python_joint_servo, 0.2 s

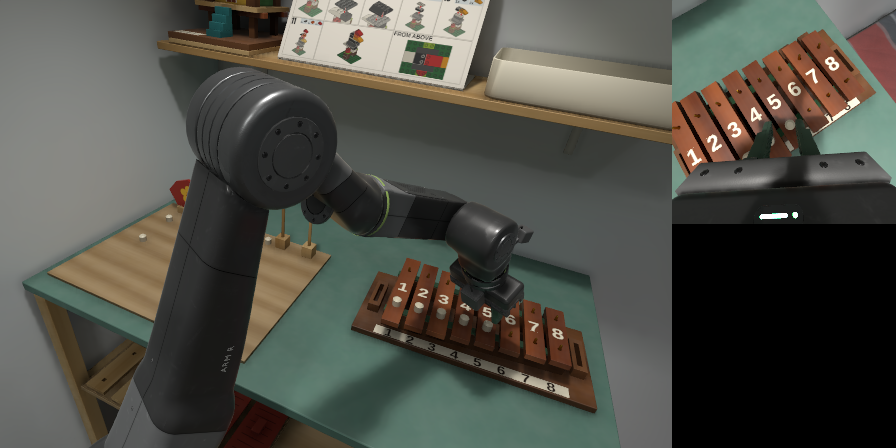R joints 28 29 81 1 41 -1, 556 -327 116, 42 -22 -88, -46 -89 0, 32. Torso joints 264. Base. Camera -81 -255 606, 80 30 -51, 40 -91 9
arm.servo_j([0.485, 0.515, 1.413, 0.014, 0.722, -0.016])
arm.gripper.move(0.032)
torso.move(0.264)
base.move(0.000, 0.000, 0.000)

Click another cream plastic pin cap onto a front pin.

arm.servo_j([0.419, 0.453, 1.450, -0.015, 0.760, 0.024])
